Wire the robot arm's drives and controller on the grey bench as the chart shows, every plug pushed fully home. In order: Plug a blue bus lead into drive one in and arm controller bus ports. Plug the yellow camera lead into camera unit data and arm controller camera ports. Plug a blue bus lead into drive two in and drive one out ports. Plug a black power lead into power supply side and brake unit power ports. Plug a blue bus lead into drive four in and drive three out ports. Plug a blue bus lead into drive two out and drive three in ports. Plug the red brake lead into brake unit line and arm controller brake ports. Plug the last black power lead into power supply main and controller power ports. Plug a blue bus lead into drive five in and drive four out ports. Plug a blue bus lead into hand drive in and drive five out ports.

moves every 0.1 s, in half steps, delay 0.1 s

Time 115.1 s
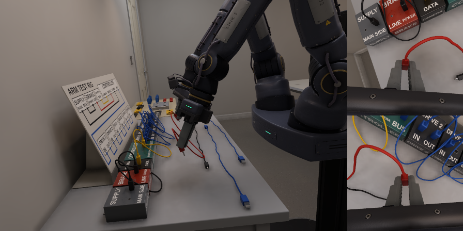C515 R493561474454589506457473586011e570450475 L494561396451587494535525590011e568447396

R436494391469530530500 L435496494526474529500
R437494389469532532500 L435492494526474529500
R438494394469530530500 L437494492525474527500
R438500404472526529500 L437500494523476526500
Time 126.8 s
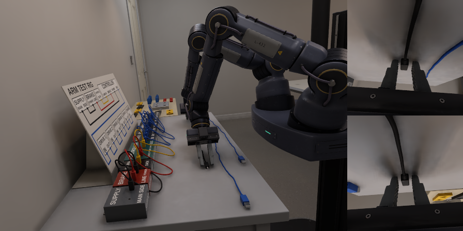C515 R515591581500574567400500499023e530482501 L518591423501574433600500502023e541478435

hold
R506504500500500500500
L501502498
hold
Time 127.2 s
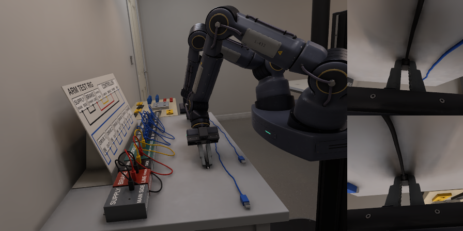C515 R515591581499574567400500499012e530482501 L518591423501574433600500502012e541478435

hold
R503496490498500499500 L497496495501498503500
R500486479497502501500 L493486489503498503500
R492470460494506504500e524458497 L489470482504496506500
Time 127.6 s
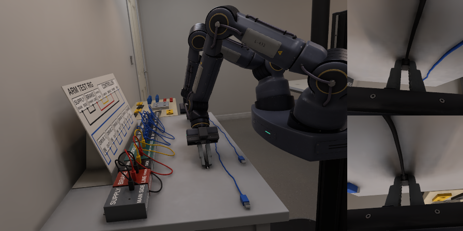C515 R515590579500575566400500500012e531480501 L517591423501575434600501503012e541477434

R485456443493508508500e535442501 L486456477508492507500
R482450431490510511500e546432506 L482452471511488512500
R478452424487512513500e549434510 L479452468514486515500
R475458414479520519500e550440514 L475458467519480521500
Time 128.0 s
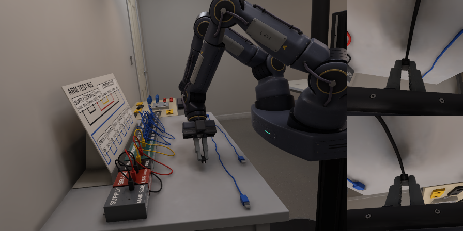C515 R511581566498579561400493507012e540468501 L513582417500580440599508510012e544468425

R471462400473526525500e551444517 L471462466525474527500
R469466393469530530500 L468466462532468531500
R467468386467534531500 L465468459536464537500
R465470386466534533500 L463468459536464537500
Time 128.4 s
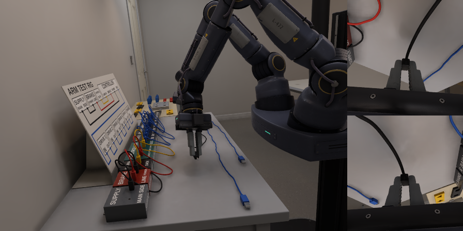C515 R504574545492589545407477530012e550457503 L507575410493590457591524535012e551458411

R465470388464534533500 L462468461536464537500
R462468385464534535500 L462466461538462539500
R463468385464534535500 L462466461536464539500
R465470386466534533500 L462466461535464536500
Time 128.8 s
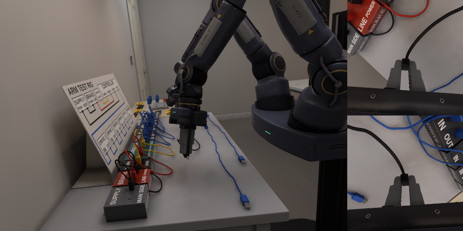C515 R497568522479594525425468557012e558451502 L499568402476594477570533563012e559452398

R462470385464534533500 L459466457536464537500
R460474384466534533500 L460472455535466536500
R462482385467532531500 L460480454529470533500
R461490380469530530500 L458488453528472530500
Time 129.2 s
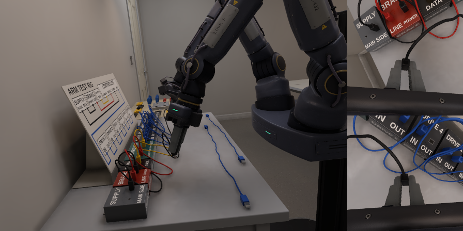C515 R488563498461592510450469581012e562450494 L490563393457590491544529585012e565449390

R459494380469530530500 L459494451527472528500
R459496380469530530500 L459494451527474528500
R461496380469530530500 L460494449526474529500
R461494380469528530500 L460494449524474529500
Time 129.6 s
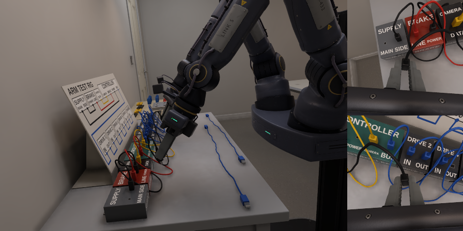C515 R479563473444583502474480595012e563454475 L481562382441581498521518596012e563452385

R460494382469528530500 L459494451525474527500
R460500397474526527500 L460500455524476524500
R459510411477522524500 L460510462520480521500
R460526441484516516500 L460526474514486515500
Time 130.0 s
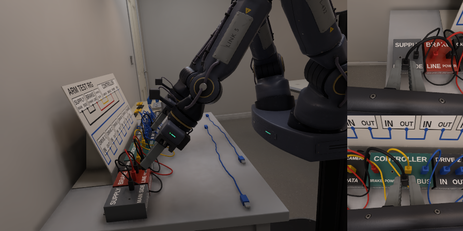C515 R471563450429570499495496600012e568467452 L472563373428569500502503600012e558457380

R462540469491508510500 L460538487508492509500
R465544491 L465542497
R473540500 L472538502
R482528503 L480528502
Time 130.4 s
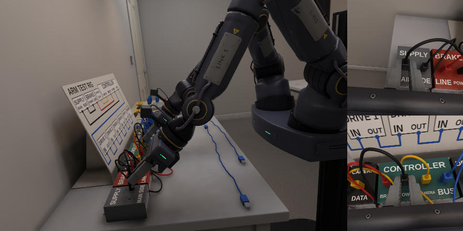C515 R463572446426567499499500600012e563478446 L464571371426567500499499600012e549465379

R491516501500500500500 L489516501
R497506501 L497504501
L501500503
hold
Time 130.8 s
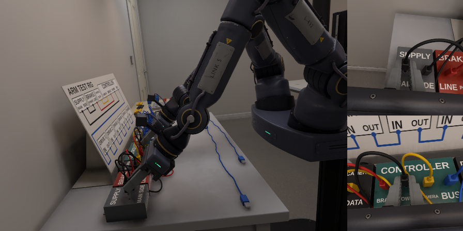C515 R462574446426567499499500600012e561480446 L463573371426567500499499600012e547467379

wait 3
R501498503 L503496505
R501498504
hold
hold
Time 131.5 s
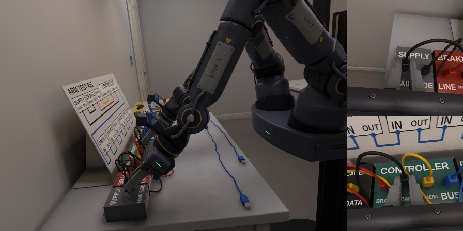C515 R461574446426567499499500600012e561480446 L463573371426567500499499600012e547467380

hold
R504502501 L501502503
R504506501 L501508503
R502510501 L501514503
R502510501499500502500 L502516501
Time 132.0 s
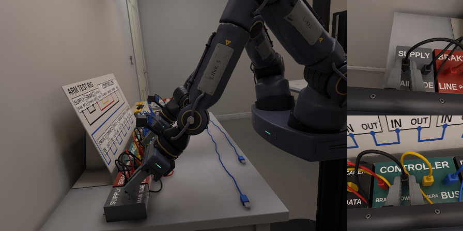C515 R462575446426567499499500600012e561481446 L463575371426567500499500600012e546468380

R502512501 L504516501
R501512503 L504514501
R503512503 L502512501498498499500
R501510503 L501512503498498499500e486510517
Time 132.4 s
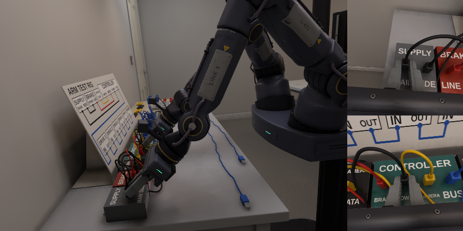C515 R462577446425566499499500600012e560482445 L463577371425566499499500600012e544470381

R501510503 Le490508511
L502508501
hold
hold
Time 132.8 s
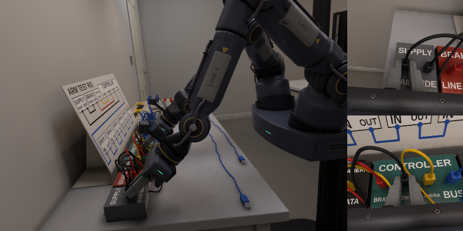C515 R462577446425566499499500600012e560483444 L463578371425566499498500600012e543470382

R501512503 L502510501
R501516503499500496500 L502514501
R501520503 L502520501499500496500
R501524503 L502524501500500494500
R501524503 L502524501
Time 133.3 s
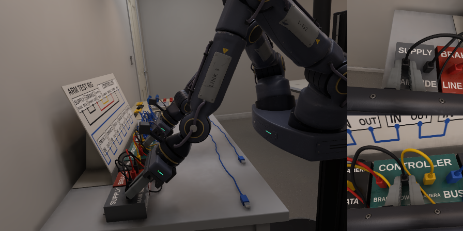C515 R462579446425566499499500600012e559484444 L463579371425566499499500600012e542471382

hold
R501518503500500494500
hold
hold
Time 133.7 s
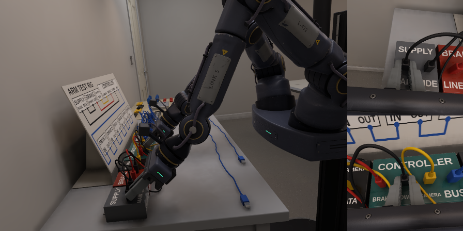C515 R462579446425566499499500600012e559484444 L463579371425566499499500600012e542471382

R501508503501500496500 L502508501
R501500503501500498512 L502500501501500498512
hold
hold
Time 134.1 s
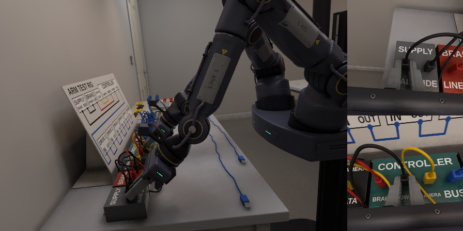C515 R462579446425566499499500600012e560484444 L463579371425566499499500600012e543471381

L501498503
hold
hold
R501498503
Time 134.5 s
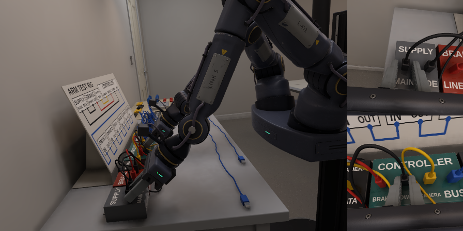C515 R462579446426567499499500600023e560483445 L463579371425566499499500600024e543471382

hold
R504498501
hold
hold
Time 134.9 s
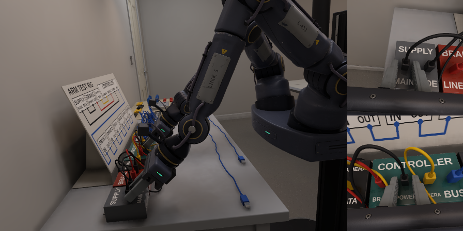C515 R462579446426567499498500600024e560483445 L463579371425567499499500600024e543471382

R501498503
hold
L504498501
R510494503 L510494501
R520488502 L518488502498500499500
R534480500501498498500 L533478502497502497500
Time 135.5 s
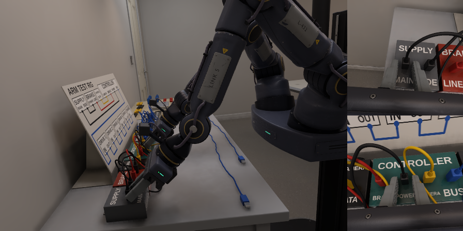C515 R463578446426567499499500600024e561482445 L464578371426567499499500600024e544469382

R544474501504496495500 L545472504494506494500
R552468502509490490500 L554470503486516485500
R554468503515486486500 L556470503476524476500
R551468504521482481500 L554470503470530469500
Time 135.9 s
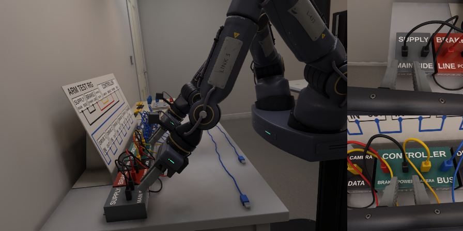C515 R473572446430571499492494600024e567473447 L474573372432574499509509599024e552461380

R551468504524478478500 L554470503467534466500
R553470511524474476500 L557472499463536465500
R555478524525474474500 L557476499465536466500
R559488551529472469500 L561486505465536466500
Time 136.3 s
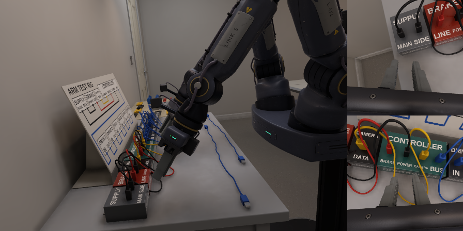C515 R484566448443582501473480594024e571462456 L485567371451587494537527589024e564456372

R563498571533468469500 L563494508467534466500
R564506590534466467500 L561502511468532469500
R564508596536464465500 L562506509468530469500
R566508603537464464500 L567508509469530467500
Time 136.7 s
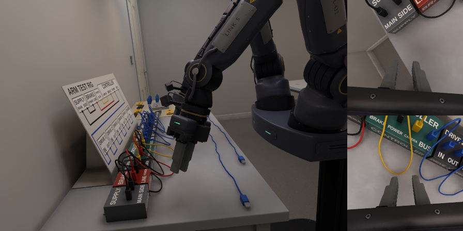C515 R496567465462592511446468578024e569454469 L498567373469593482563535570024e567453374

R566508601537464464500 L567506509469530467500
R566506603537466464500e493490529 L565504506468532469500
R567506606539464464500 L565504506468532469500
R567506606538464466500 L565504506468532469500
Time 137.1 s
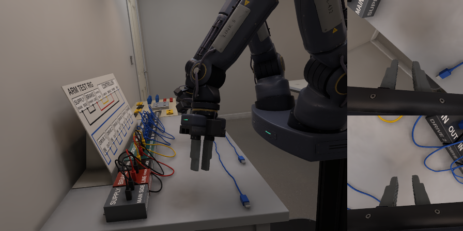C515 R509568485481594528421468552024e568451476 L511568374484593466583531546024e566452378

R566504603536464465500 L563502508469530467500
R565504605537464464500 L563502508469530467500
R561504604539464464500 L561502507468530469500
R560504601538466466500 L561504505468532469500
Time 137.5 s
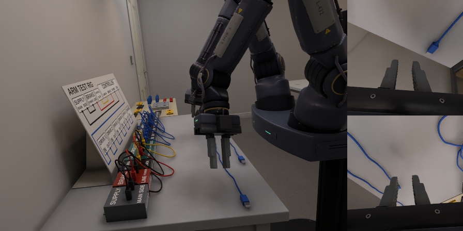C515 R522569507494587549404481522024e566451478 L523569375495585448596518520024e562453384

R558504594536466467500 L559506506470530469500
R548516579528472473500 L549516505476524476500
R536532558521480480500 L535530503483518482500
R521548532512490489500 L518548502490508491500e445542520
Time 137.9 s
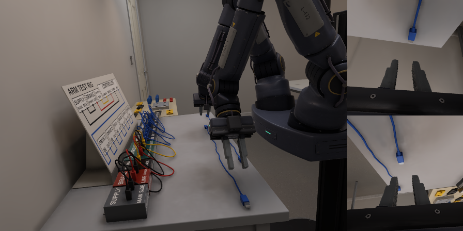C515 R532573523499576565400498500024e562457472 L533572376498575434600502500024e554456391

R510556514506496496500 L510558501e442548517
R503550503 L504550501500500500500e454540512
R502534501 L504534501e470528509
R502518501 L504516501
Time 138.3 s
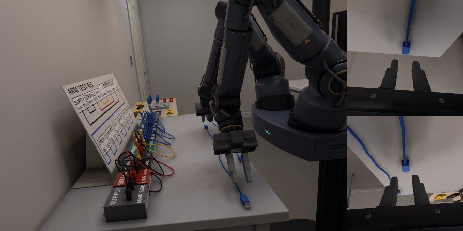C515 R533583525499574567400500499024e555467464 L534582376499574433600500499024e545464394

L502504501
hold
R502498501
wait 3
L500500500
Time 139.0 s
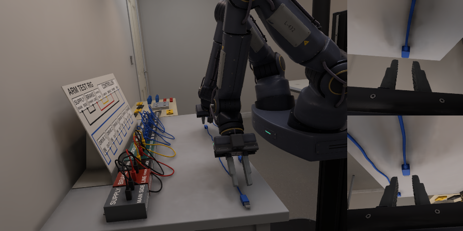C515 R533583525499574567400500499024e554467464 L534583376499574433600500499024e545465394

hold
hold
hold
R501504509 L504504495500498500500
R499510516 L504512489500496500500
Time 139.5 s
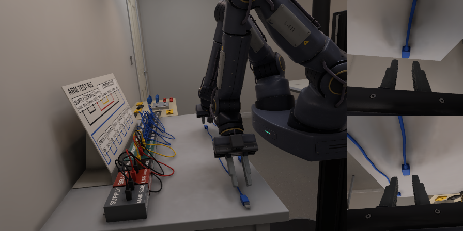C515 R533584525499574567400500499024e554468464 L534584375499574433600500499024e544465393

R499518523 L503522484498496499500
R499524523500502500500 L502526486498496499500
R501526517 L503528490
R501524509 L501524496
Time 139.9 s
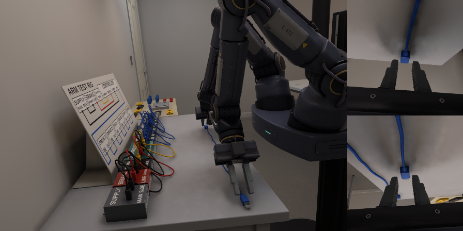C515 R532588529500574567400500500024e549473463 L534589372501574433600500502024e540470393

R502520501 L502518501
R502514501 L501512503
R500508500
hold
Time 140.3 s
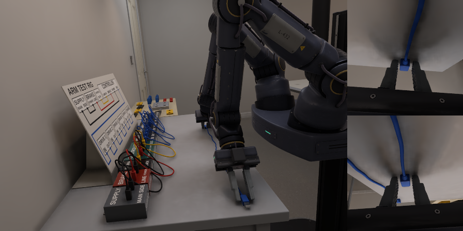C515 R532591530500574567400500499024e548476461 L534591372501574432600500502024e538472394

hold
R502502501500500500476 L502502501502500501476
hold
hold
hold
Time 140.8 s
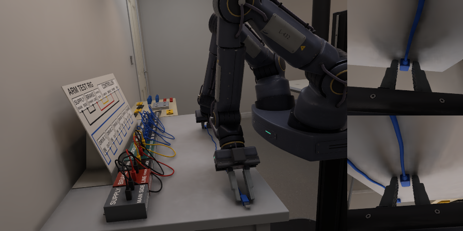C515 R532591529500574567400500499016e548477461 L534591372501574433600500502024e539472394

hold
hold
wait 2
R499494502497502501500 L498494508502498501500
R494484504495502503500 L493482517503496503500
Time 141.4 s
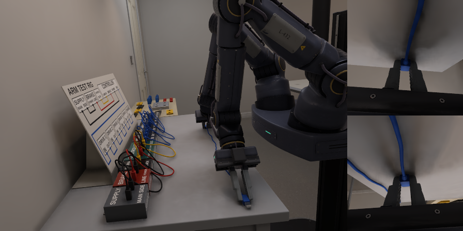C515 R532591529500574567400500499015e548476462 L534591372501574433600500502015e539472394

R486466506494506506500 L486464531506494506500
R482452505491508508500 L482452543508492509500
R475446505487514513500 L477446553513488513500
R473448506481518519500 L473448558515484518500
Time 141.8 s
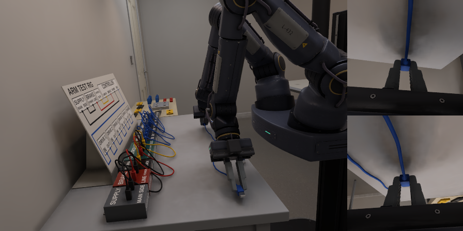C515 R529584530499578563400496504015e551465472 L531584379501577437600505507015e545464393

R471454505475526526500 L471454564522476524500
R469462505469530530500 L470460566527472528500
R465466504466534533500 L468464567530470531500
R466466502466534535500 L466466567532470531500
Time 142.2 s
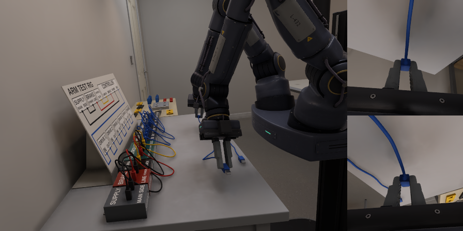C515 R523575531494588548405480525015e558452490 L525575392496586450595519526015e554456391

R466464502466536535500 L465464569531468533500
R466464502463536536500 L465462571531468533500
R463462503463536536500 L465462571531468533500
R463462503463536536500 L463462568532468531500
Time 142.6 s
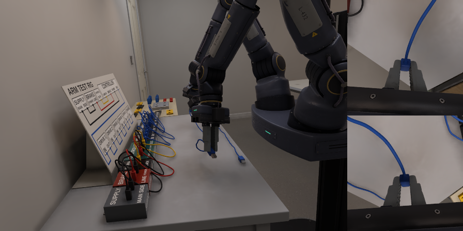C515 R515568532481594527422468554015e568445508 L517568407485593468580531551015e561451390

R463462503464536535500 L463462568531470533500
R463462505464536535500 L463462570533468534500
R460466506466534535500 L461468576533468534500
R456472507466532533500 L455474580533468534500
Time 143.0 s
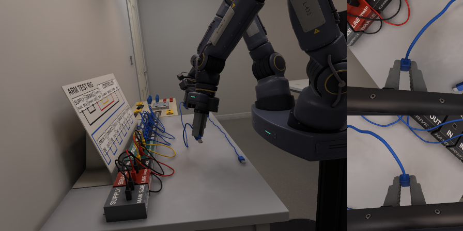C515 R507561532462592511448469580015e576444521 L509560421468593484558533575015e566448392

R453482510469530532500 L450484589533466536500e487502546
R450488513469530530500 L447490594535466536500e480506563
R446492512469530530500 L444494602536464537500e476512581
R448492513472528529500 L445492600535466536500
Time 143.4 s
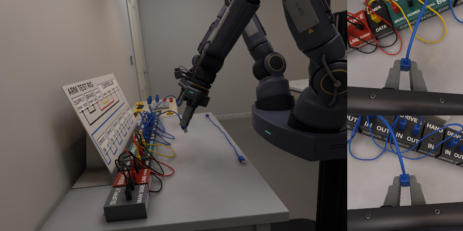C515 R497558535444583501473480594015e577447533 L498557440448585495531524592015e562449405

R450494513472528529500 L447494599535466536500
R454492512474526527500 L451492587531468533500
R465492510479520520500 L462494566525476527500
R475494505485512514500 L475494545517484518500
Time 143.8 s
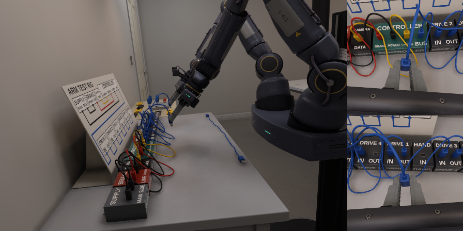C515 R486557538429571499494496600015e575453544 L488556459430572499504506600015e558454421

R489496501493506508500 L489496520510492509500
hold
hold
hold
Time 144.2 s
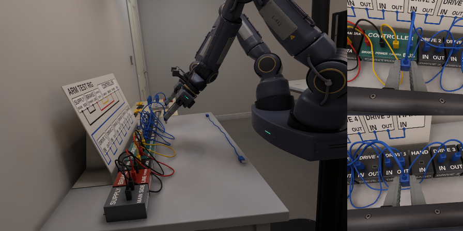C515 R484556538426567499499500600015e574454546 L485556463426567499499500600015e557456423

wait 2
R501498496 L501500496
R502498494 L502500494
R502500494
hold
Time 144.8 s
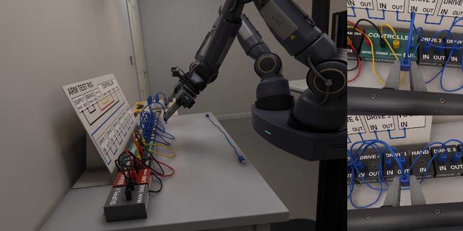C515 R484556538426567499498500600015e574454546 L485556463426567499499500600015e557456423

hold
hold
B500497500
B500487500
B500472500
